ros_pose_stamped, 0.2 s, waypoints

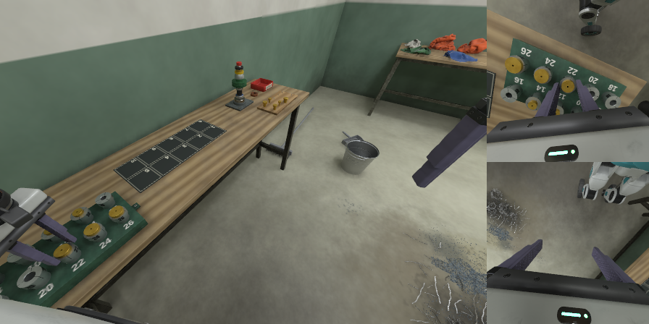R 399 -300 326, 0 0 -100, 0 100 0, 128. L 222 494 84, 0 0 -100, -99 -12 0, 42. Base. Camera 150 17 549, 70 15 -70, 21 -98 0
right_pose: {position: {x: 0.3994, y: -0.3001, z: 0.3258}, orientation: {x: 0.000, y: 1.000, z: 0.001, w: 0.001}}
right_gripper: {position: 0.1280}
left_pose: {position: {x: 0.2219, y: 0.4939, z: 0.0836}, orientation: {x: 0.748, y: -0.664, z: 0.000, w: 0.001}}
left_gripper: {position: 0.0424}
base: {forward: 0.0000, left: 0.0000, turn_left: 0.000}

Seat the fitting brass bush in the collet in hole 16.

left_pose: {position: {x: 0.2219, y: 0.4939, z: 0.0906}, orientation: {x: 0.748, y: -0.663, z: 0.000, w: 0.001}}
